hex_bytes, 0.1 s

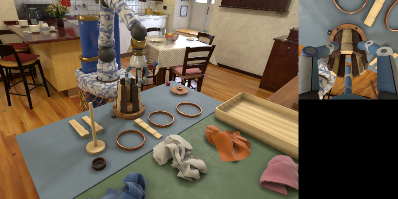R -41 408 906, 1 100 -1, -78 0 -63, 66, tips 0 -33 147, 28 16 146, -50 29 147. Base. Camera 598, 2 49 87, 100 -4 0

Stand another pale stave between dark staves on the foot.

7EE9017B38037F985789C800800800800800800800800800800800800
